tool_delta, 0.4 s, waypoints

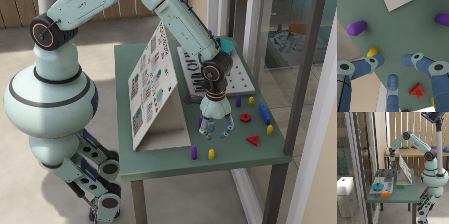R 116 905 1006, 0 100 0, 73 0 68, 30, tips 0 -23 147, 20 11 147, -20 12 146. Base. Camera 978, -2 63 78, 100 3 0

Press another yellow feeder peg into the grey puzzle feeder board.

R477465512500500487501i501500500m500500500 B500500500
